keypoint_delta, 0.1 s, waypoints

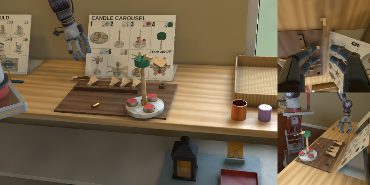R -293 589 1569, 25 97 6, 22 -11 97, 36, tips 18 -26 146, 18 26 146, -18 26 146, -18 -26 146. Base. Camera 731, -3 45 89, 100 7 0

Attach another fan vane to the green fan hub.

R465563535503497491502503482t500500500i500500500m500499500r500500500 B500500500
